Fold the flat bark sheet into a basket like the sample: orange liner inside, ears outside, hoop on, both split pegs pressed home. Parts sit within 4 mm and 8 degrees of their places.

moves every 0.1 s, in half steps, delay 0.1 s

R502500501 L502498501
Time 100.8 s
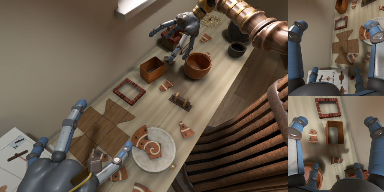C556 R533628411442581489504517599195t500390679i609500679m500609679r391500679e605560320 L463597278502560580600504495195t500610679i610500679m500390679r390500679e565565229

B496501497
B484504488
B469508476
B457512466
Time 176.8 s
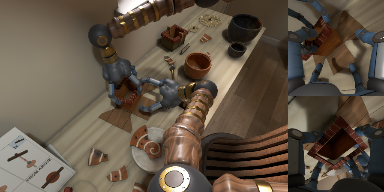C556 R479651361523597488586474456110t500438678i579502678m501567679r422504678e559561402 L507658357429560537546500589145t500582679i583500679m500417679r417499678e516571247

L496494500
L496492502
Ri454511490m496453485r545506491 L498490501r502501500
L500486500504500507500r504501500
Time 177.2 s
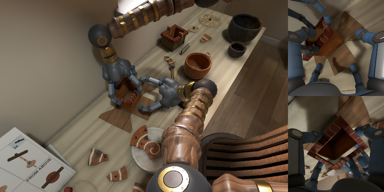C556 R478651361523597488586474456110t500438678i579502678m501567679r422504678e559561402 L506656357429560537546500589145t500582679i583500679m500417679r413500679e516570247

L504482498507500510500r506501500
L505480497509500513500r508501501
L506476495509500518500r509501501
L505470497510500520500r510501501
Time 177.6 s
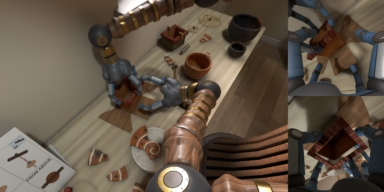C556 R478651361523597488586474456110t500438678i578503678m500567679r421504678e560561402 L507653357425554539546500589145t500582679i583500679m500417679r412500678e516570247

L504468498511500523500r511501501
L500466500514498524500r511501501
L495464503514498524500r511501501
L487466506511500522500
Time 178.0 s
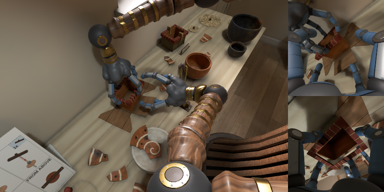C556 R479651361523597488586474456110t500438678i578503678m500567679r421503678e559561402 L509645356419540542546500589145t500582679i583500679m500417679r417500678e516571248

L480470510509500518500
L477474511507500514500r500501501e500500504
L479476508506500508500r496501501
L498480492512496497500r493501501
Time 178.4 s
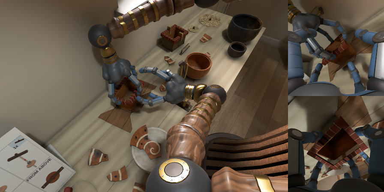C556 R478651361523597488586474456110t500438678i578503678m500567679r421503678e559561402 L505639358415530544546500589146t500583679i583500679m500417679r428500679e516570249

L519486475520492486500r492500500
L532504464523490478500r494499499
L533524464523488475500
L524542468523486475500
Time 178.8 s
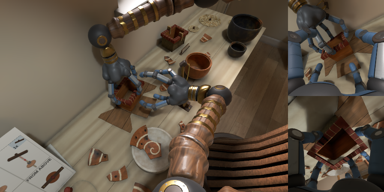C556 R478651361523597488586474456110t500438678i578503678m499567679r421503678e559561402 L509638353417535543539482590146t500583679i583500679m500417679r419500679e516573242

Rr545508492 L515552472523486475500e529558450
L503556479523486473500e537566444
L497556484521486474500e538560450
L491550487522486476500
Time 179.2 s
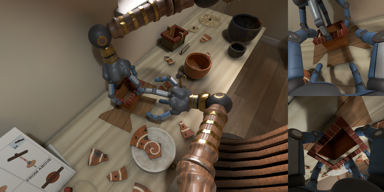C556 R478651361523597488586474456110t500438678i578503678m499567679r421504678e559561402 L511650347420544541523460589146t500583679i583500679m500417679r418500679e523586231

L488542490522484476500
L489536492521484474500
L491528491517484476500
L495516494511490486500
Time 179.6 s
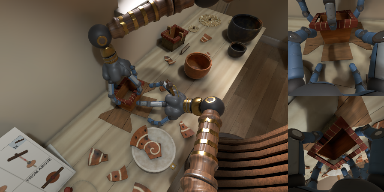C556 R478651361523597488586474456110t500438678i578503678m499567679r421504678e560561402 L509660345424553539503443582146t500583679i583500679m500417679r418500679e529595223

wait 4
L502498499
hold
hold
R503506501 L487498509503500505500t500496500i498500500m500502500r503500500
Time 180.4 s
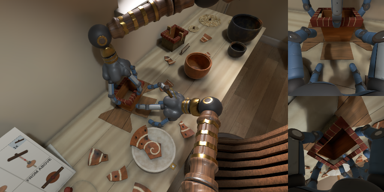C556 R478651361523597488586474456110t500438678i578503678m499567679r421504678e559561402 L508661345425554539499441581146t500583679i583500679m500417679r418500679e531597221

L474498515505500511500t500494500i496500500m500504500r505500500
R503504501 L480494510507500514500r505500500
R504500500 L493486504508500516500i496500500m500504500r505500500
R506500499 L497478504511500522500i496500500m500504500r504500500
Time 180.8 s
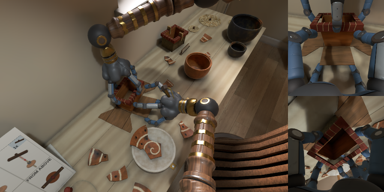C556 R478651361523597488586474456110t500438678i578504678m499567679r421503678e559560401 L504660347422548540502438579138t500577679i580500679m500420679r421500679e531597223

R506498499 L495474504515500526500i496500500m500504500e512516501
R506496499 L489474505516500528500t500499500m500503500
R505496497499500498500 L484476508514500529500i497500500m500503500r504500500
Rt500515498i455509491m498453484r546510491 L483480511515500531500t500494500i490500499m500510499r511500499
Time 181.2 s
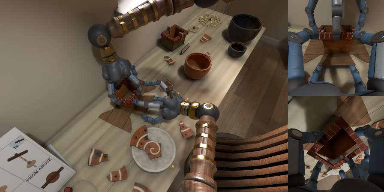C556 R479650361524596488585473456110t500438678i578504678m499567679r421503679e560561402 L502655348415529544514432572133t500577679i576500679m500424679r424500679e533600223

L483484511514500529500t500494500i489500499m500511499r512500499
R503498501 L480490510511500523500t500499500i501500500m500499500r497500500
L480494510510500520500t500503500r492500501
L482498509506500513500m501492500
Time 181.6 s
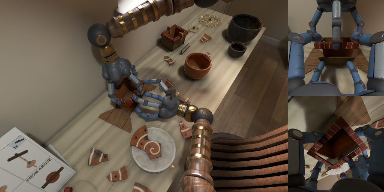C556 R479650361524596487585473456110t500437679i578504678m499567679r421503679e559560402 L497651350411507546528430565120t500571679i568500678m500431678r433500678e534602227

L486500507503500505500i503500500m501494500r497500500
L489500505
R504500498501500502500 L495498503i501500500m500498500
R504502498504500507500 L498498501501500502500
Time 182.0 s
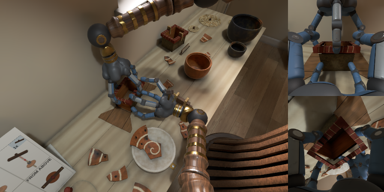C556 R479650361524596487585473456110t500437679i578504678m499567679r421503679e559560402 L494650352411501546532430563131t500575679i574500679m500424679r425500679e534603230

R505504497509500513500 Lm500500501
R508506498512500521500
R510508497512500525500
R507506496511500523500 Lm500501500
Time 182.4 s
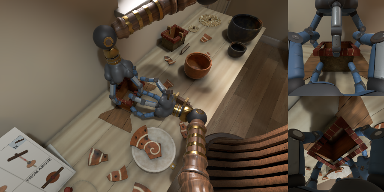C556 R479651361514599493588484455110t500437679i578504678m499567679r421503679e563560408 L494650352411500546532430563131t500575679i574500679m500423679r425500679e534603230

R506504495509500518500e511496519
R505502496505500511500 Lm499502500
hold
Rt500515497i455508491m499453484r545510491 Lm499502500
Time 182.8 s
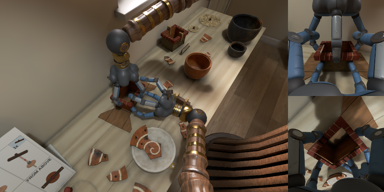C556 R480652360500600500589500454110t500437679i578504678m499567679r421503679e567560414 L493650352411500546532430563131t500575679i574500679m500424679r425500679e534603230

R502498499
Lm500502499
Rr546510491
L516496492t500506500i506500500m500495500r494500500
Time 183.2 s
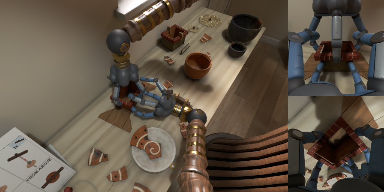C556 R479653360500600500589500454110t500437679i578503678m499567679r421503679e567560414 L493650352411500546532430563130t500575679i574500679m500425679r425500679e534603230

L543494479500502500500t500511500i512500500m500488500r486500500
R502498499500504500500 L566490466504502494500t500516500i516500500m500483500r480500499
R500498500500508500500 L577482458509500487500t500515500i515500500m500484500r484500500
R499498498500512500500 L577476453513500480500r492500500
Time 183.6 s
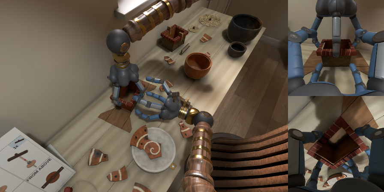C556 R479653361500600500588500453110t500437679i578503678m499567679r421503679e567560414 L501649348412502547532428562150t500585679i585500679m500416679r413500679e535603226

R499498498501512502500 L572472447517502476500t500504500
R496498495501514502500 L566474448521502474500
R492498488500518500500 L561478452521498474500
R492498484500518500500 L545482465521496474500
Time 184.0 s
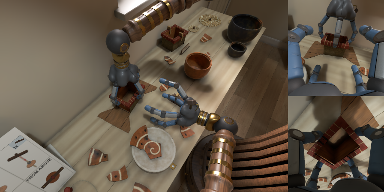C556 R479653360500600500583500445110t500437679i578503678m499567679r421503679e566560413 L517644337413512549519417552169t500595679i594500679m500406679r405500679e538604213

R495498485500518500500 L519486480521494474500
R497498486500524500500 L499488489521494474500
R502498486501532502500e492502488 L492488493522492476500e519508471
R505498488501536502500e496500491 L488490493521492479500e522510472
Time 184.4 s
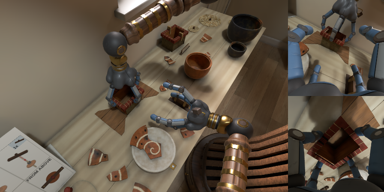C556 R477653357500600500574500432110t500437679i578503678m499567679r421503679e565561410 L522641332415521548499408539169t500595679i594500679m500406679r405500679e542605205

R506498490500536500500 L487490491521492479500
R506498490500538500500 L486492489522492480500
R508498489500538500500 L488496488522492480500
R511498490500538500500 L494496492518494487500
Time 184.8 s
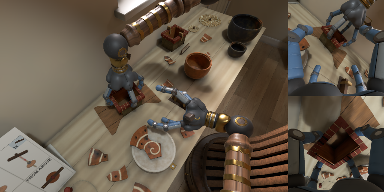C556 R478652354500600500552500415110t500437679i578503678m499567679r421503679e564562409 L519640330416528547481404523169t500595679i594500679m500406679r405500679e547607199

R511498490500538500500 L498498496508498494500
R510498488500536500500e496504493 L502498499502500499500
R510498488500536500500e496504493
R510498488500538500500e499508494
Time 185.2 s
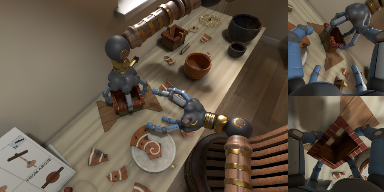C556 R479653352500600500525500403110t500437679i578503678m499567679r421503679e565564409 L518640329417529547474404514169t500595679i594500679m500406679r405500679e549607197

R509498491500538500500e499508494
R508498494500536500500
R507498496500536500500
R510498502500534500500
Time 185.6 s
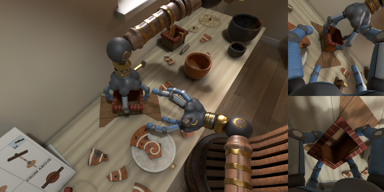C556 R481652350500600500497500400110t500437679i578503678m499567679r421503679e565565409 L518640329417529547474404514169t500595679i594500679m500406679r405500679e549607197

R512498507498526501500
R514498511498520501500
R514498515500518500500
R516498519500518500500
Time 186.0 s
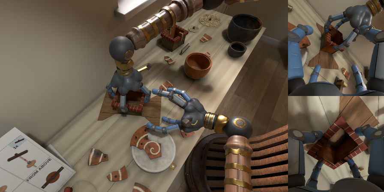C556 R483652351500600500476500403110t500437679i578503678m499567679r421503679e568568411 L518640329417529547474404514169t500595679i594500679m500406679r405500679e549607197

R514498520500518500500e509500513
R512498521500518500500 L495504498498500496500
R508498521500520500500 L479512494495500489500
R505498520500524500500 L469518491491500487500
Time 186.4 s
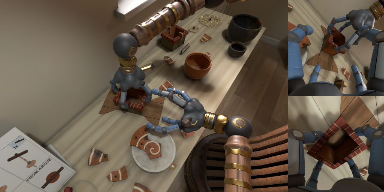C556 R486652355500600500462500407110t500437679i578503678m499567679r421503679e571568415 L517640329417530547473405515169t500595679i594500679m500406679r405500679e548607196

R502498521500530500500 L467520492490500485500
R500498518500526500500 L474514493494500487500
R502500508500514500500
R503498501 L502498499499500498500
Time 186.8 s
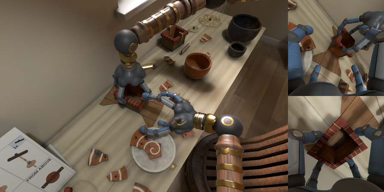C556 R486652360500600500445500417110t500437679i578503678m499567679r421503679e573570417 L510645327421541545464409520169t500595679i594500679m500406679r405500679e545603195

hold
L502498499
hold
R502498499499500498500 L500502500
R498496501494496487500 L489516505497500495500
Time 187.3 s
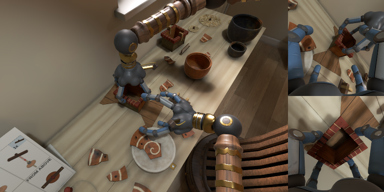C556 R486652360500600500443500418110t500437679i578503678m499567679r421503679e573570417 L510645327421542544463409520169t500595679i594500679m500406679r405500679e545603194

R496492502486492476500 L479532508494502492500
R495492503482492473500 L476536510494502492500e494498510
R496496500484492472500 L480530510496502491500
R499500498489492478500i455509491m500453485r547510491 L487522506
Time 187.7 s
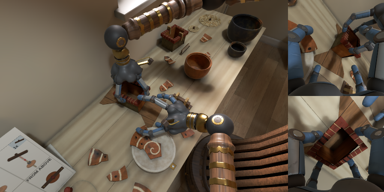C556 R485651360513599491447500415110t500437679i578503678m499567679r421503678e569569412 L506651328423547544459412524169t500595679i594500679m500406679r405500679e544603196

R502504499490494485500 L489514505499500498500
R504506500 L488506508
L487502509
L489500505m500497500
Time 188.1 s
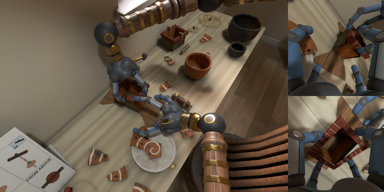C556 R484649360523596486450499413110t500437679i578503678m499567679r421503678e565568407 L504654330425550543456414525168t500595679i594500679m500407679r405500679e543603198

Rr545510492 L491498504
L493496504
Rr547510491 L495496503
L496492502
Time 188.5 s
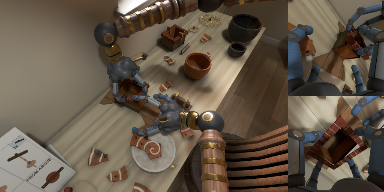C556 R484649360523596486450499413110t500437679i578503678m499567679r421503678e565568406 L503654330426552543455415526171t500595679i594500679m500404678r405500679e542602198

L498490501m500502501
L500486500504500507500
L504482500505500511500m500505501
L510478502504502518500m500507501
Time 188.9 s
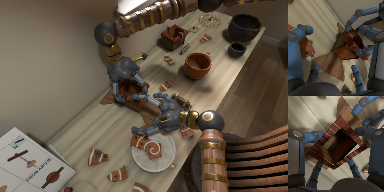C556 R484649360523596486450499413110t500437679i578503678m499567679r421503678e565568407 L502652330425551543456414525175t500595679i594500679m500400678r405500679e542601198

L513476505501506524500m500509502
L516472510494510529500m500510502
L516472514492512533500m500511502
L512476516494512529500m501512502
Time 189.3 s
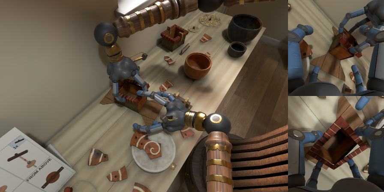C556 R484649360523596486450499413110t500437679i578503678m499567678r421503678e565568407 L505647331421540546470409528176t500595679i594500679m500400678r405500679e541601198

Rr545510492 L507482514494512525500m501513503
L503486514495512522500e490492507
L501488515495510522500m499510503
Rm501453485r546510491 L501490515495510522500
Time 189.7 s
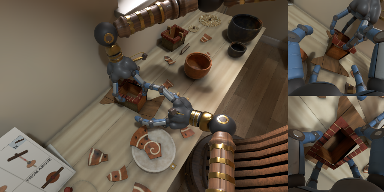C556 R484649360523596486450499413110t500437679i578503678m499567678r421503678e565568407 L508642334419531550487408536168t500595679i594500679m502407679r405500679e538599201

L501492515495510522500m498503501
L501496515494510521500m497498501
L503496514494510521500m496494500
L505498515494510519500m496490499
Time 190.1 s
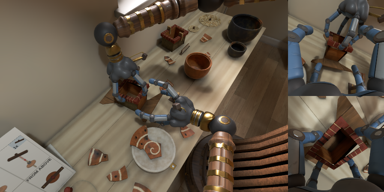C556 R484649360523596486450499413110t500437679i578503678m499567678r421503678e565568407 L510640336419525554501410543157t500595679i594500679m502417680r405500679e535596203

L509500513491510518500m499492498
L512498510490510516500
L511500508488508517500m501497499
L512506512483510520500
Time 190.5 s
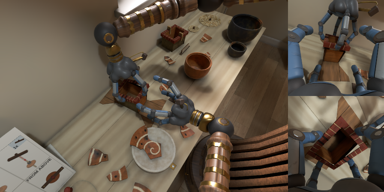C556 R484649360523596486450499413110t500437679i578503678m499567678r421503678e565568407 L511640340421519558516414549168t500595679i594500679m499407679r405500679e532594207

L518510518477510522500m501499500
L518514518474506524500
L516518519475500526500
L512518521476492523500
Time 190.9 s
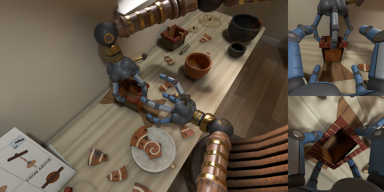C556 R484649360523596486450499413110t500437679i578503678m499567678r421503678e565568407 L514642343422515560533428561170t500595679i594500679m500405679r405500679e528591214

L506518522478484520500
L499514521485476514500
L494508519490472512500
L490504516496468506500
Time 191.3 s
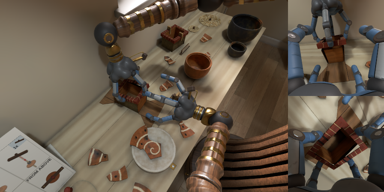C556 R484649360523596486450499413110t500437679i578503678m499567678r421503678e565568407 L514646347414512549535444575170t500595679i594500679m500405679r405500679e531598227

L488500512502466504500e549556554
R509506496 L495496503505472506500i501500500e553556532
R509504496 L500492491512482505500e549548505
R508502494 L497498484520500499500e523522469
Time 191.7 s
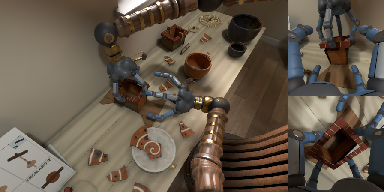C556 R484649360523596486450499413110t500437679i578503678m499567679r421503678e565568407 L512646349404508528519445582170t500595679i594500679m500405679r405500679e541610238

R508500494 L488502479526516494500
R506500495 L480502483523526493500
R506498495 L480498487517528494500
L488498493509518496500
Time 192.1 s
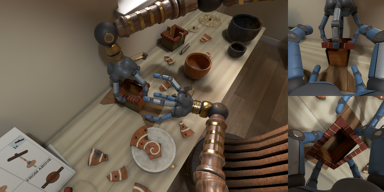C556 R485649360524596486450499413110t500437679i578503678m499567679r421503678e565568407 L509646346407505536523432570170t500595679i595500679m500405679r405500679e541610228

hold
hold
hold
hold
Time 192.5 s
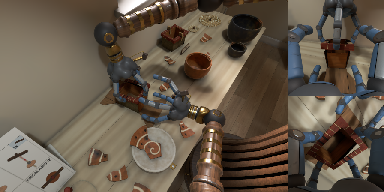C556 R485649360524596485450499413110t500437679i578503678m499567679r421503678e565568407 L507646346410506544527429565170t500595679i595500679m500405679r405500679e538606223

L534496479499508498500
L565494459497514495500
L555490462501510488500
L531490476507502483500
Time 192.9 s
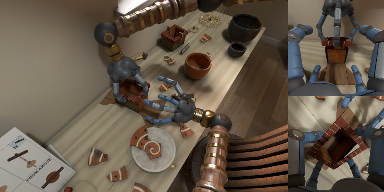C556 R485649360524596485451499413110t500437679i578503678m499567679r421503678e565568407 L515646342413508548529429564170t500595679i595500679m500405679r405500679e537604218

L521490483509498482500
L519490484509498482500
L512492488509496482500
L503494492510496484500
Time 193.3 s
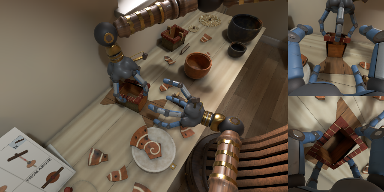C556 R485649359525596485451499413110t500437679i578503678m499567679r421503678e565568407 L520644337415517549519422560170t500595679i595500679m500405679r405500679e538604212

L497494495510496484500
L497494495510496484500
L495496494510496484500
L491498495511496486500
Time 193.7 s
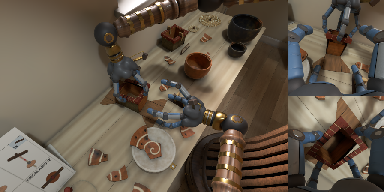C556 R485649359524596485451499413110t500437679i578503678m499567679r421503678e565568407 L520643336416524548507416554170t500595679i595500679m500405679r405500679e540604208

R503502501 L490498498511496486500
R503504501 L492500497510494484500
Rt500516496r547509491e490494489 L490498494514492480500
R502506499 L488498490521490479500
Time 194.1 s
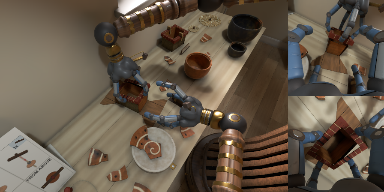C556 R485649359524596486451499413110t500437679i578503678m500567679r421503678e565568407 L518644335417530547495412547170t500595679i595500679m500405679r405500679e542605205

R502508499 L487500486524490477500e528516471
R504510500 L487502482523488475500e529516468
L478502469522488476500e524502459
R505510502500500496500 L469502459516488479500e517490449
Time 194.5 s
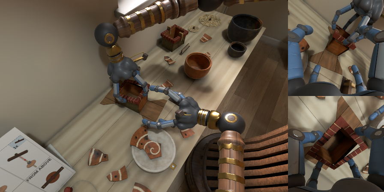C556 R485649359523596486451499413110t500437679i578503678m500567679r421503678e565567407 L515644332420537546475408530170t500595679i595500679m500405679r405500679e548608199

L479502470509494487500
L495500489502498495500
L502500499
hold
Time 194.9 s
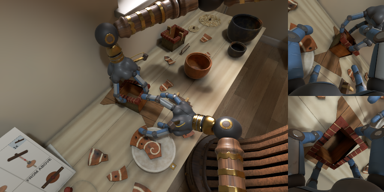C556 R485649359523596486451499413110t500437679i578503678m500567678r421503678e565567407 L510645326421542545463409521170t500595679i595500679m500405679r405500679e550606192

hold
R504508500
L494512505498500496500
L480534514494500487500
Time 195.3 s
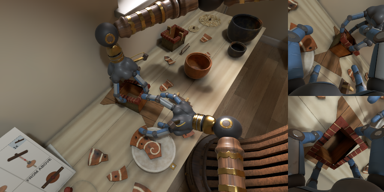C556 R485649359523596486451499413110t500437679i578503678m500567678r421503678e565567407 L510645326421542545463409521170t500595679i595500679m500405679r405500679e550606192

L477542516493500486500
L485536510
L491522504
L495510504
